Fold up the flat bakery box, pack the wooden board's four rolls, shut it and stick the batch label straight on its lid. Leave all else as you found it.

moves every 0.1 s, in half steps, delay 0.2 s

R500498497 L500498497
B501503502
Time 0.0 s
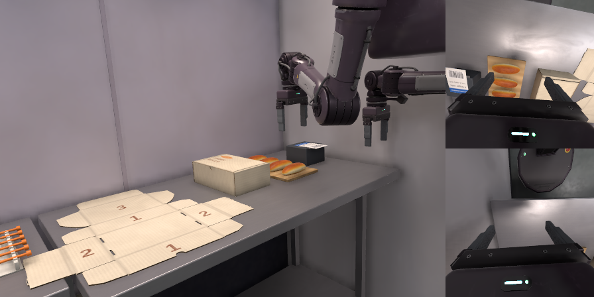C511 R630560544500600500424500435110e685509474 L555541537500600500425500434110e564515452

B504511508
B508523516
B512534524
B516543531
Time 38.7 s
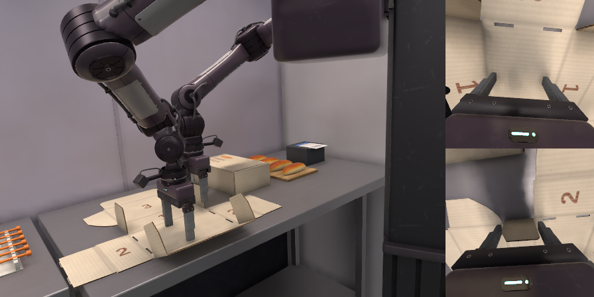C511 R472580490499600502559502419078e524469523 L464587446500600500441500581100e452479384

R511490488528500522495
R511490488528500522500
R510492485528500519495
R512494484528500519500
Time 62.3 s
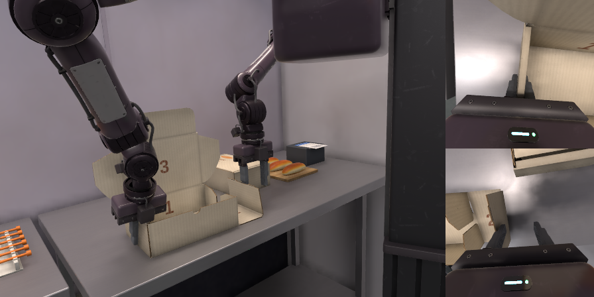C511 R515576485500600500582500557060e551469539 L441585435480594527581500558010e448468360

R474458490519500514500
R466458484519500514500
R463464481519500514500
R462472480519500514500
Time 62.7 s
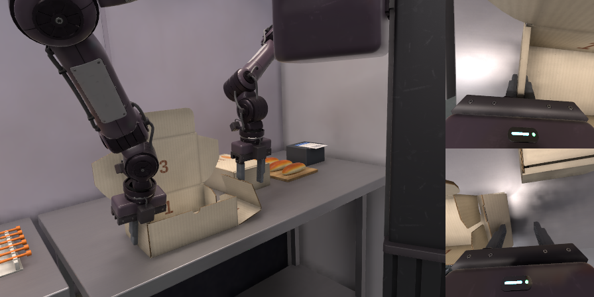C511 R511569483491599513582500557060e543468536 L441585435480594527581500559010e448468359

R460478479519500514500e423498451
R459480477518500513500e415486442
R454484476515500510500e422482440
R453492472510500506500e432478441
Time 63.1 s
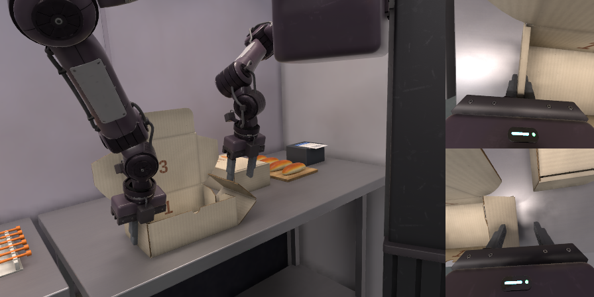C511 R501564478481594527582500557060e527468526 L441585434480594527581500559010e448468359

R453502469505502504500e445480444
R453510469e463494454
R457514470502500501500
R460518473
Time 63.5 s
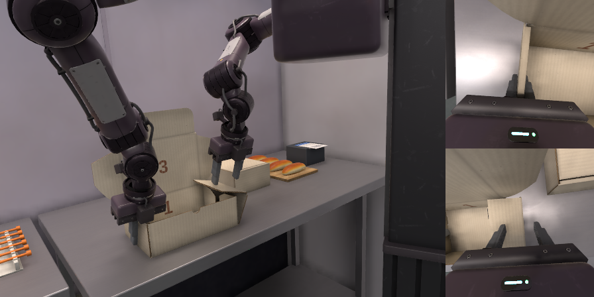C511 R492564472479593530582500557060e515465515 L441585434480594527581500559010e448468360

R473526482
R489534491
R500542500
R507546504
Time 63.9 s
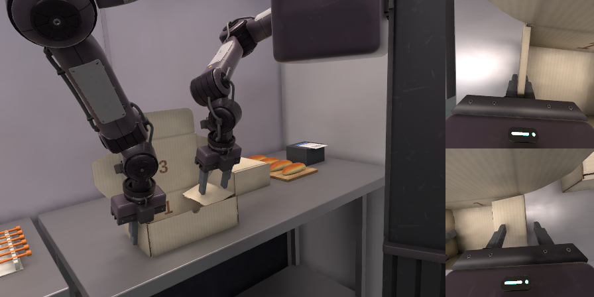C511 R485571467479593531582500557060e512468509 L441585434480594527581500559010e448468359

R512544508
R513538509
R513530509
R510524506
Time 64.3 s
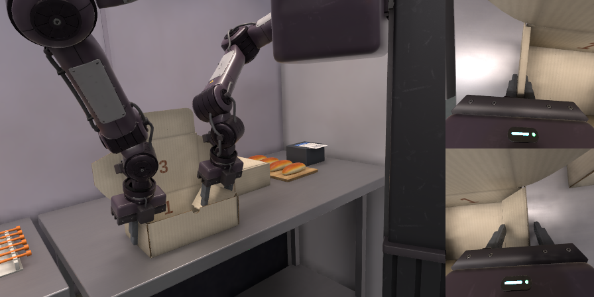C511 R487579469478593531582500557060e514473508 L441585435480594527581500559010e448468359

R506514502
hold
R502500501
hold
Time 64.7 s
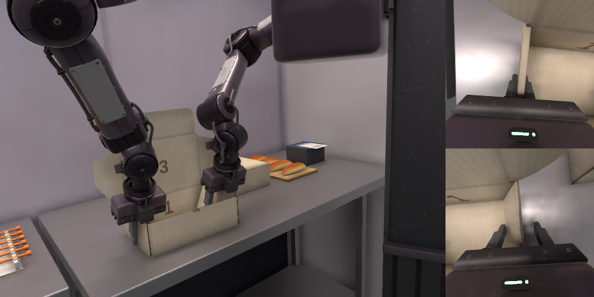C511 R488582469478593531582500557060e515475508 L441585435480594527581500558010e448468359

hold
hold
R503500503
R503500505
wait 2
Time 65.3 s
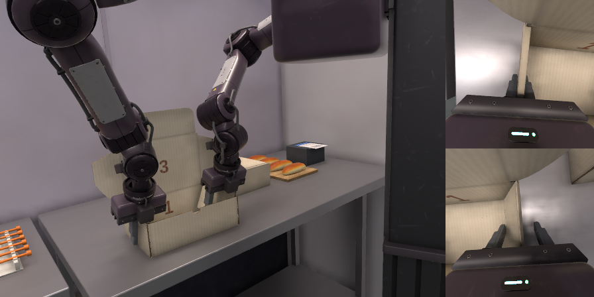C511 R488583469478593531582500557061e515474508 L441585435480594528581500558010e448468359

hold
R503498503500500500460
R503498503500500500460
R502500501500500500460
hold
R503498503
R505498504501500498460
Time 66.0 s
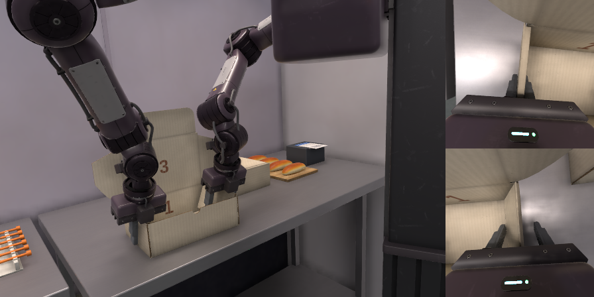C511 R488583469478593530582501557053e515474509 L441585435480594528581500558010e448468359

R506500505501500498470
hold
hold
hold
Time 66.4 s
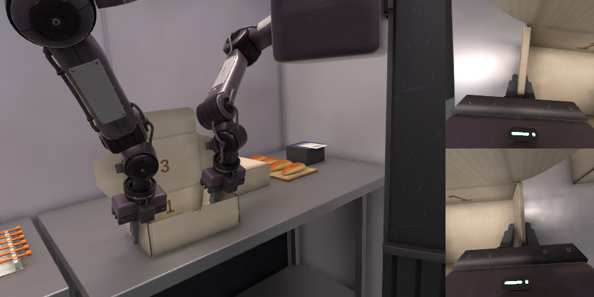C511 R488583469478593530582500557018e515474509 L441585435481594528582499558010e448468359

hold
hold
R501498498500500500497
hold
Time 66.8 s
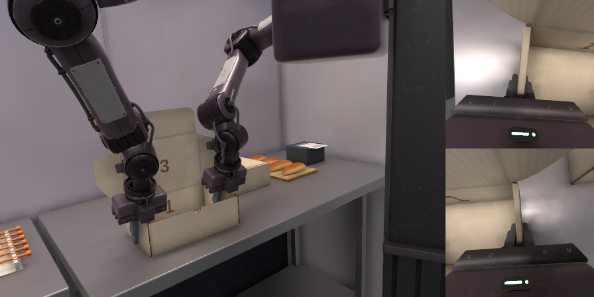C511 R489583470479593530582500557011e515474509 L441585435480594528581500558010e448468359

R500504497
R498516499
R500526497 L499508502
R500534497
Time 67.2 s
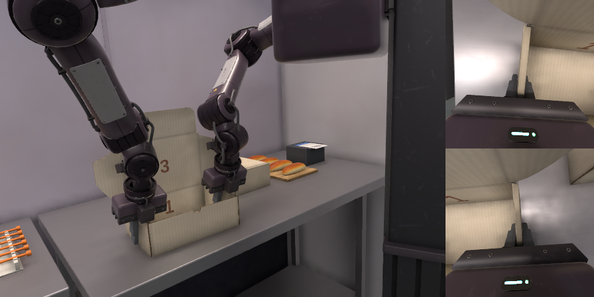C511 R489583470479593531582500557011e515475509 L441585435480594528581500558010e448468360

R500540497
R498540499
R497530500
R496514502 L499508502507500504500
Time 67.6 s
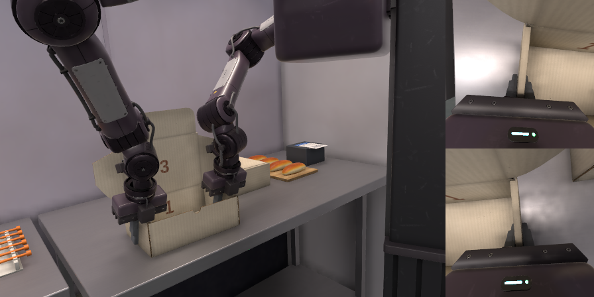C511 R489585470482594528582499557010e516475509 L441585435480594528581500558010e448468360

R496506502e492504485
hold
R495506503 L499508502
hold
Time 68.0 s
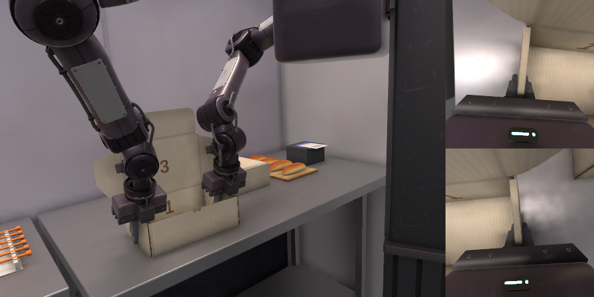C511 R489585469482595527582500557010e515475509 L441585435480594528581500558010e448468359

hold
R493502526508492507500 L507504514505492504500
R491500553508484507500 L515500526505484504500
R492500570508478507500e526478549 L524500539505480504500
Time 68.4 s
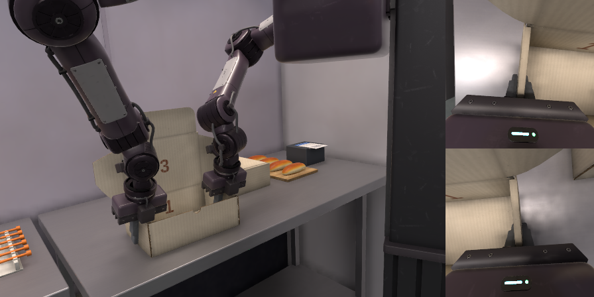C511 R489585471481594527581500558010e516474510 L441585435479594528580500560010e448468360

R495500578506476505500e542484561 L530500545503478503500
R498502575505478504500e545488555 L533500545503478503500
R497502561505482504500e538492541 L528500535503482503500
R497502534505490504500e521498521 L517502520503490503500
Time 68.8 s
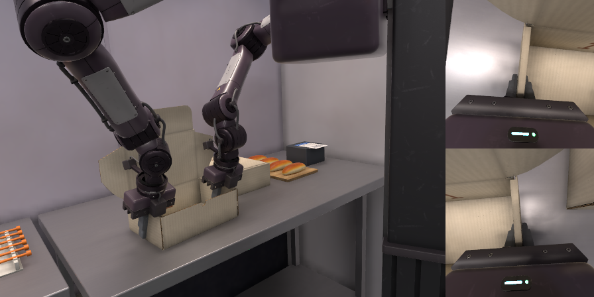C511 R487585485475594525571500571010e524468523 L446584443474593525570500572010e449473366

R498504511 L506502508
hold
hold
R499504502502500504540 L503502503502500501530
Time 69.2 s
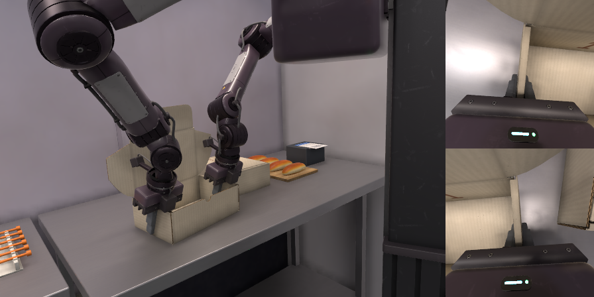C511 R487584490474593524567500574010e527468526 L448584446473593524567500575010e449474368

R499504502502500504540
R499504502505500504540
R499504502505500504540
R502504501503500503537
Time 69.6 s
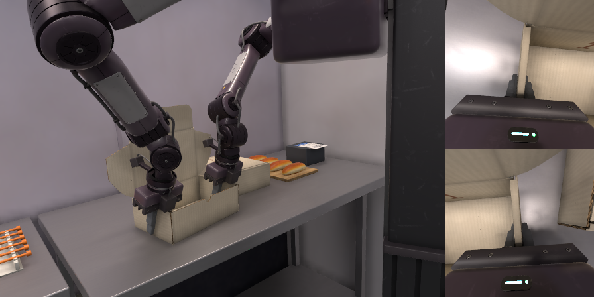C511 R487584490473593524567500574032e527468526 L448584446473593524567500574028e449474368

hold
hold
hold
R505506504507500501500 L500504500501500508500
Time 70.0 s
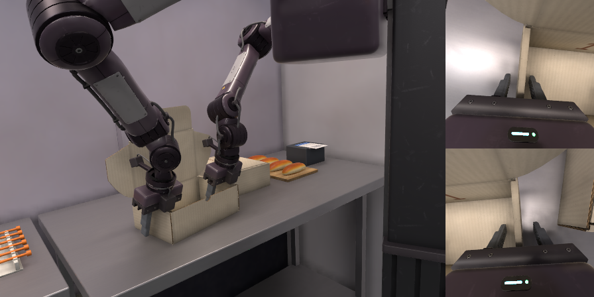C511 R486584490473593524567500574062e527468526 L448584446473593524567500574040e449474368

R504510511518500500500e496532480 L492510503497502519500
R505516512523500498500e498544477 L489516504497502521500
R506524508517500499500e497540476 L492524503498500517500
R505528504511500502500e493528478 L495528503501500511500
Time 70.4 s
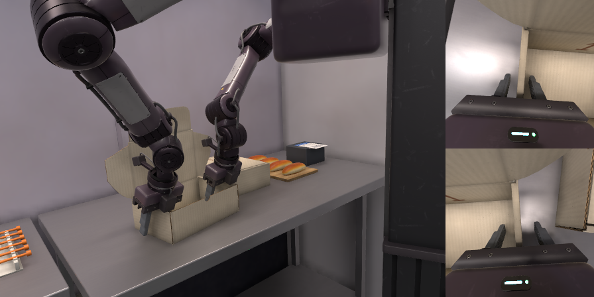C511 R487584492475591532567492574062e527471524 L446584446465591522568508573040e449475371

hold
R503516503508500507500 L496516505506498505500
R502496501503502508500 L500494506509498502500
R507460498498502509500 L503462503508498499500
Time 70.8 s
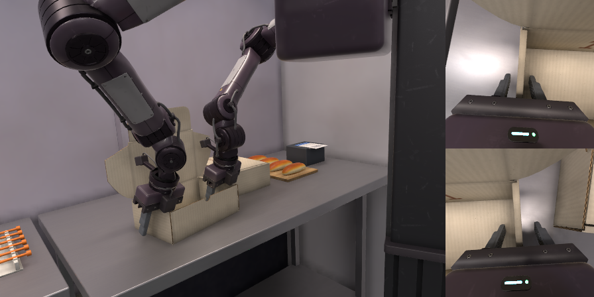C511 R487584491477592531566492574062e527472524 L446584446467592520568509573040e449475372

R516414490492502503500 L510422495505498494500
R535396496487508499500 L514406483502492486500e486452464
R553408515487522499500 L510412477500482479500
R568438543490538499500e561460545 L500432476500470473500
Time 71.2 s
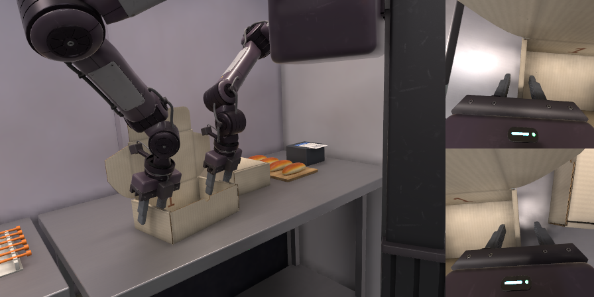C511 R490570491477594524569498572062e533464532 L447571445473594522566502575040e447469365

R580472570493554499500 L487456478501460469500
R589492583496562499500 L480474480500454466500
R591498584497564500500 L477484480500450466500
R591498584497564500500 L479486482502450467500
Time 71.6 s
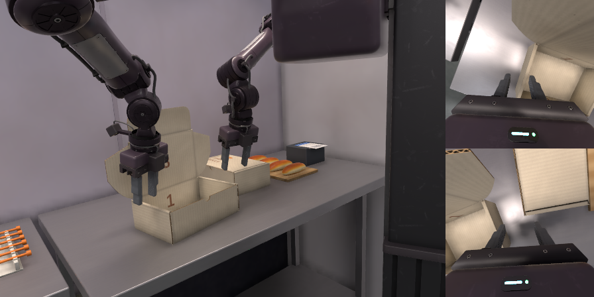C511 R507561504486596525591502542062e551458542 L445561440490598517542489590040e447464359

R589498583496564499500 L480486480502450467500
R588498585497564497500 L479486479502448467500
R585500585498564499500e592476504 L479488482502448467500
R585502585497564500500 L476488482502450467500
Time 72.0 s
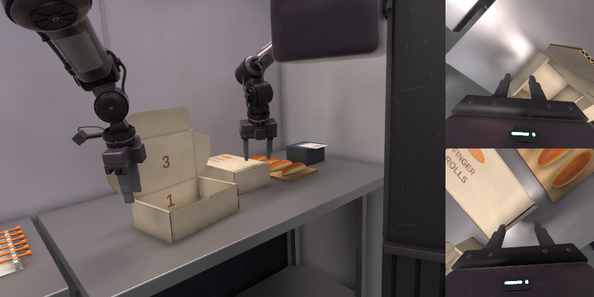C511 R529561525501597526599502488062e575455546 L439557435511598518494482598040e448464355

R582502585497564500500 L475486483502450467500
R582502585497564500500 L478486483502448467500
R584500584497562500500 L476486485502448467500
R576518571496554499500 L475486483502450467500
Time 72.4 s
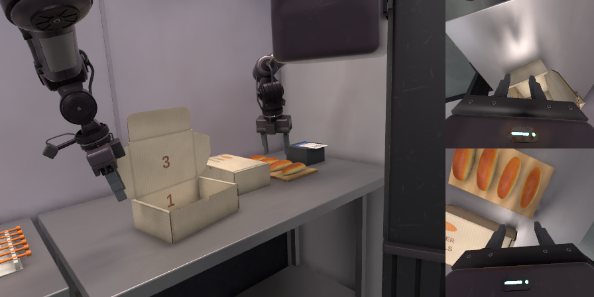C511 R545561542511597521585502447062e596450543 L435555433525594526458486590040e449465352

R555550553498542499500 L476486485502450467500
R532554533500526500500 L481490489501460474500
R512528513500510500500 L490496494501482487500
hold
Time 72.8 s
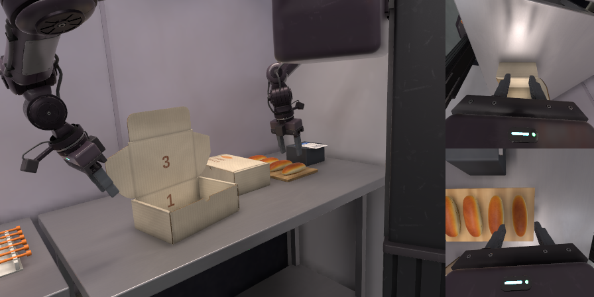C511 R558570554517597514563500422062e600450542 L429552430535586538426500567040e450467350

hold
hold
hold
hold
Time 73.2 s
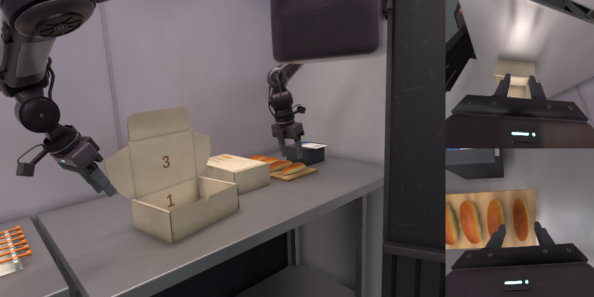C511 R558570554518597514563500422062e600451542 L429552430535586538426500567040e450467350

R498498496 L500500497
R500498494 L501500496
hold
hold
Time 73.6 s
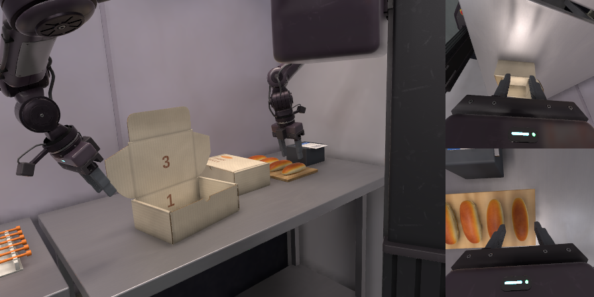C511 R557570554518597514563500422062e600451542 L429552430535586538426500568040e450467350

hold
R503526497500498500500
R501554498500496500500
R501556498500496500500
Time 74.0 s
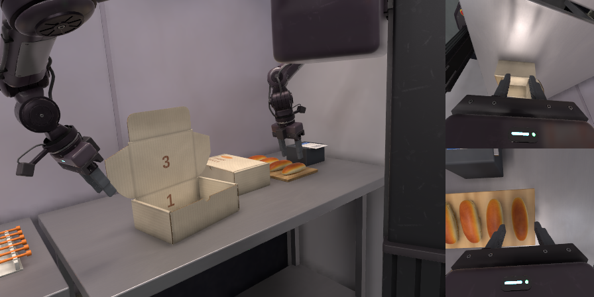C511 R558574554518597514564500423062e598451542 L429552429535586538426500567040e450467350

R501542498e464514508
R503522497
R500506497
hold
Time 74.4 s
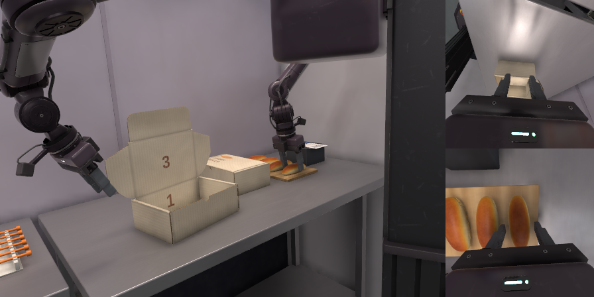C511 R558582554517597514565500424062e592454544 L429552430535586538426500568040e450467350

hold
R501498498500500500476
hold
hold
hold
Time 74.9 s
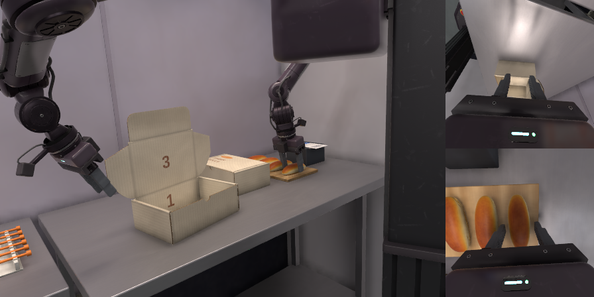C511 R558582554517597514565500424062e592455544 L429552429535586538426500568040e450467350

hold
hold
R501498498500500500497
hold
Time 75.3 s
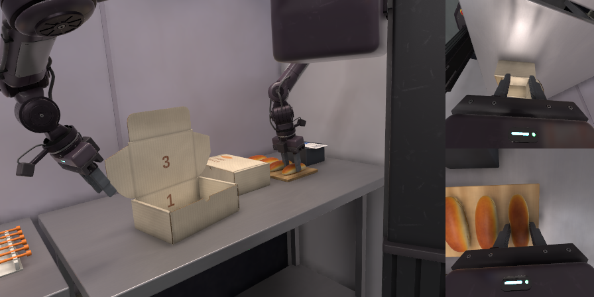C511 R558582554517597514565500424038e592455544 L429552430535586538426500568040e450467350

R501492498
R501456498
R500420497
R498404493502498501500
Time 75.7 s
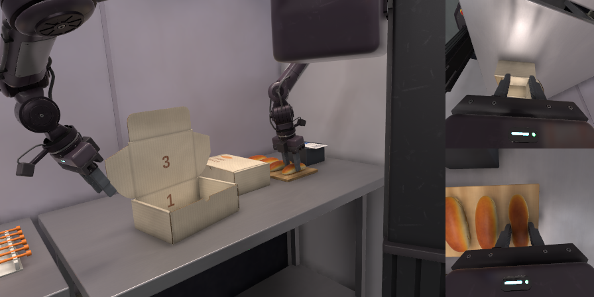C511 R558581554518597514565499424036e594453543 L429552430535586538426500568040e450467350

R492406485500494500500
R468428461500482500500
R442454436501470498500
R426476420501464498500
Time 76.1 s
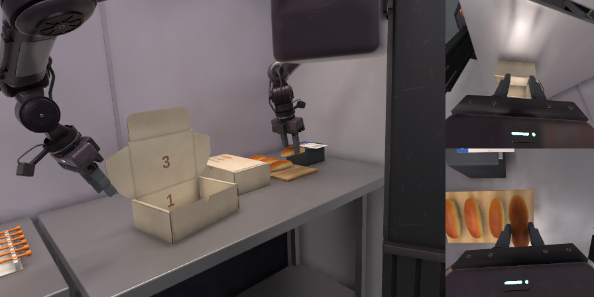C511 R556561552516598515568500426036e604448540 L429552429535586538426500568040e450467350

R419492413500460500500e414512526
R420498412498460499500e398512525
R423498412500460500500e388514516
R423500409500460500500
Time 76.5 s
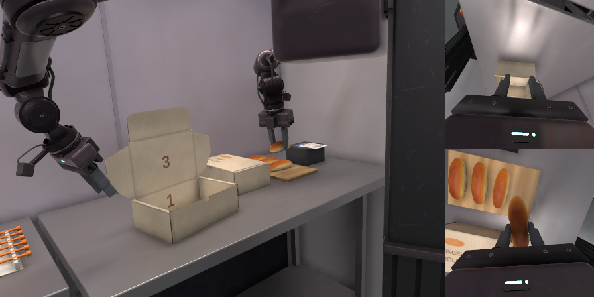C511 R539557535512597519585500448036e587451545 L429552430535586538426501568040e450467350

R422500410500460500500
R419500411500460500500
R419502413500460500500e372506476
R418502415499460502500e371492462
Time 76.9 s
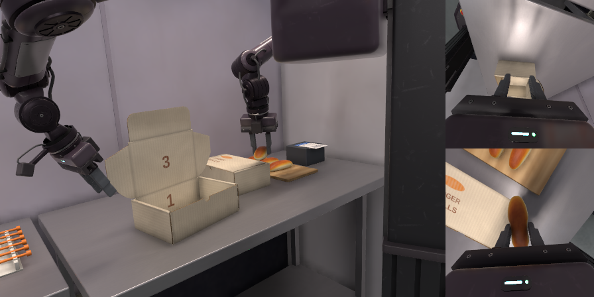C511 R521557516506597522597500476036e561455545 L429552429535586538426500568040e450467350

R416504416500460500500
R418504415500460500500e387496441
R419504416499460502500e398490435 Le496494507
R416504416499460502500e415500434 L503498500
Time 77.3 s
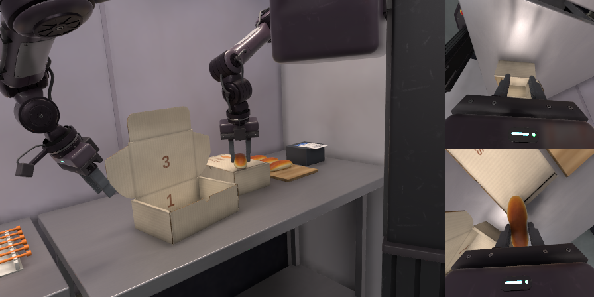C511 R502558497499597523600499507036e534455535 L429552429535586538426500568040e450467349

R418504415500460500500e426508433
R419504416500460500500e432508425
R418504418499460502500e441504425
R418504418499460502500
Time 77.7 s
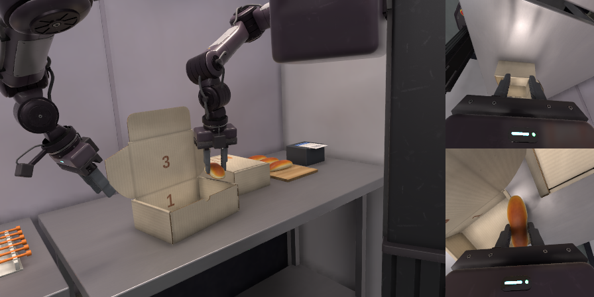C511 R481560477492597521591499541036e516455519 L429552429535586538426500568040e450466350

R418504418499460502500
R419504416499460502500
R427504423499462502500
R457502452499476502500
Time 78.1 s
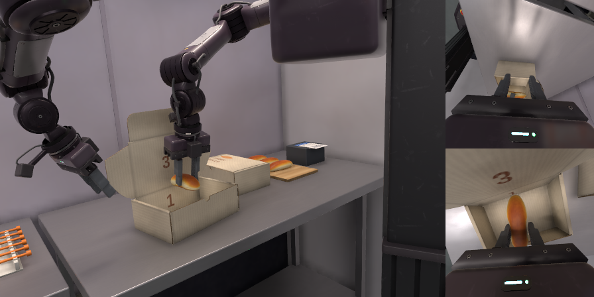C511 R462561458486598517575500566036e505457501 L429552429535586538426500568040e450466350

R488498487
hold
hold
hold
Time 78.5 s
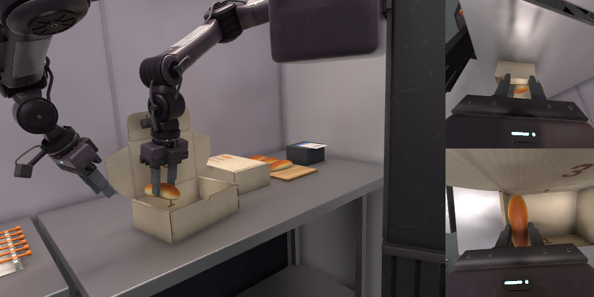C511 R456561452484598515567500574036e503457496 L428552429535586538426500568040e450466350

R503500500
hold
R503518500
R503552503
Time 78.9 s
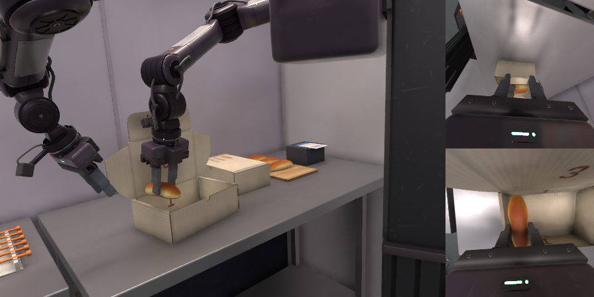C511 R456562452484598515567500574036e503457495 L429552429535586538426500568040e450466350

R505574504
R505576504
R503566503
R503554500e511550481
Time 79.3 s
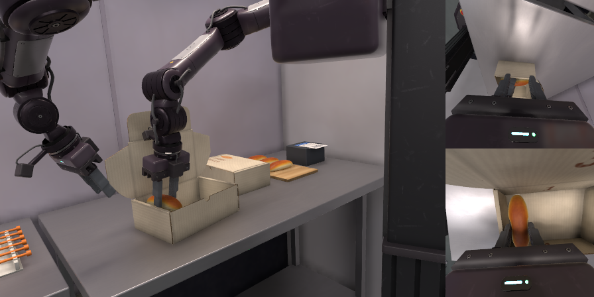C511 R456574453484598515568500574036e504466492 L429552429535586538426500567040e450466350

R503536500e512544486
R504514501e507520495
R503500503
hold
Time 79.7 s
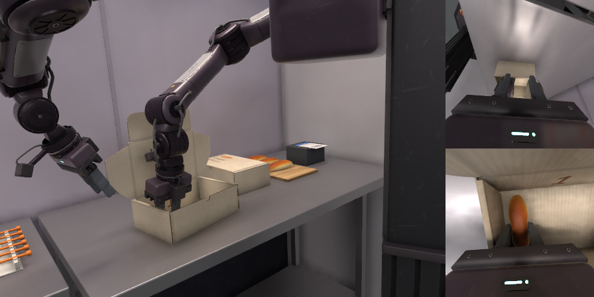C511 R456584452484598515567500574036e506473489 L429552429535586538426500568040e450466350

hold
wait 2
R506498502
hold
hold
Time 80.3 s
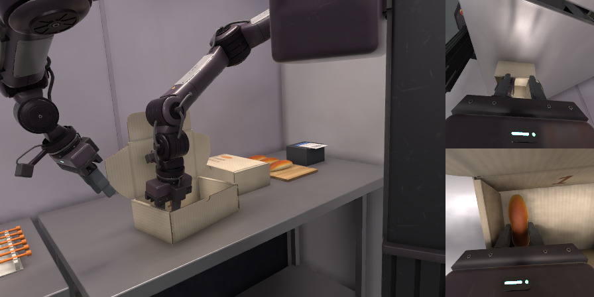C511 R456584453484598515567500574036e506473490 L429552429535586538426500568040e450466350

hold
R503498500500500500512
hold
hold
hold
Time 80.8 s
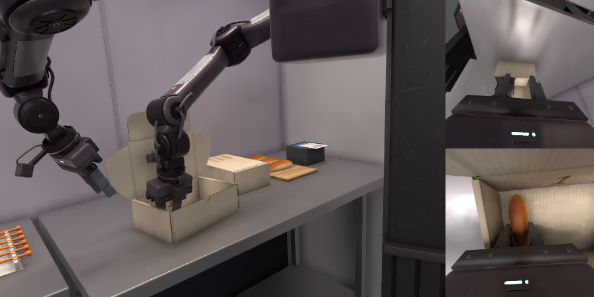C511 R456584453484598515567500574038e506473490 L429552429535586538426500568040e450466350

hold
hold
R503488503
R503472503
R502446501
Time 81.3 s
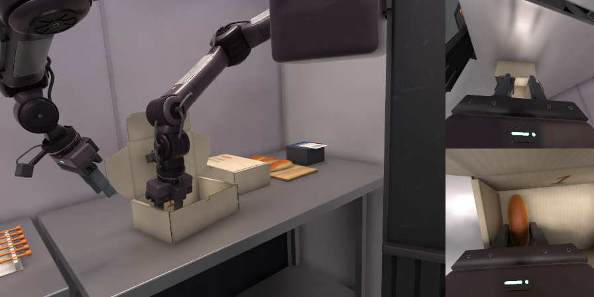C511 R456583453484598515567500574048e506473491 L429552429535586538426500568040e450466350

R504416501
R515408513500508500500
R538428536501518498500
R559454560501528498500
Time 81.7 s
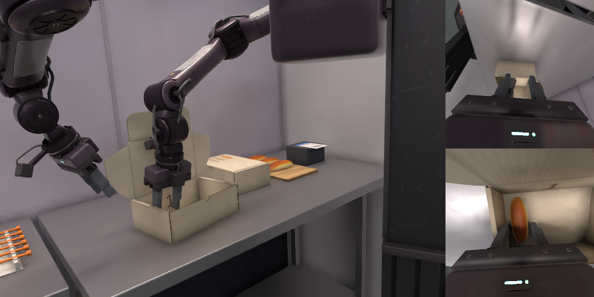C511 R457568454484598515569501572048e505464497 L429552429535586538426500568040e450466350

R576480580500538500500
R587494589500544500500e545494579
R588498590500544500500e542478568
R587498589501544498500e546474566
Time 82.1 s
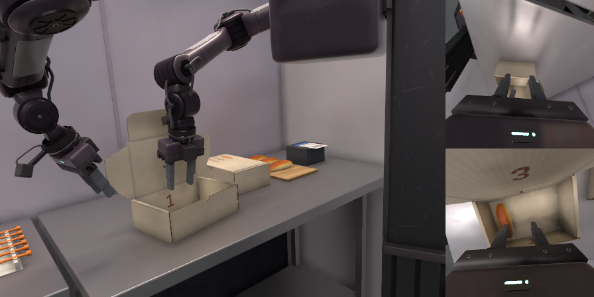C511 R470562467488598518583500555048e513461514 L429552429535586538426500568040e450466350

R587498586501544498500e557484568
R587498586500544500500e570490569
R588498587500544500500
R588498587500542500500
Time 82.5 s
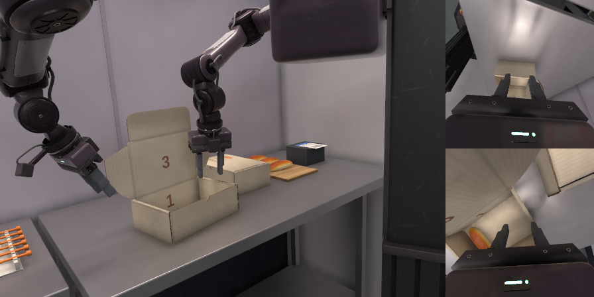C511 R491561489495597522598500520048e527457529 L429552429535586538426500567040e450466350

R588498587501542498500
R587498589501544498500
R580498591500544500500
R573498596500544500500
